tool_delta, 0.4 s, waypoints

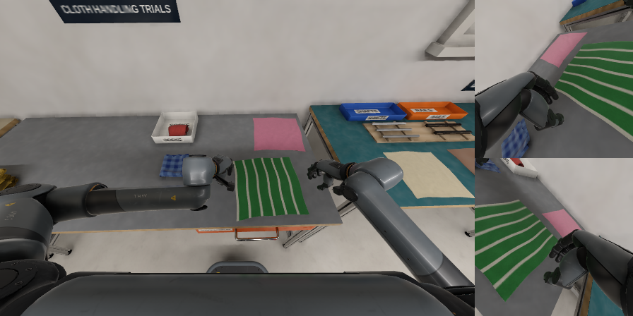R 301 529 301, 0 100 -1, -30 1 96, 31, tips 17 23 123, 26 70 124, 6 71 125, -15 71 121. L -48 526 317, -1 100 1, -35 1 -94, 31, tips 17 -23 124, 26 -71 124, 6 -71 125, -15 -71 121. Base. Head 0 52. Camera 1461, 0 79 62, 100 0 0

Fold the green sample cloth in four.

R535465570500500521501t500500500i500500500m500500500r500500500 L579546573500500465501t500500499i499500500m500500500r500500500 B500500500 E500500
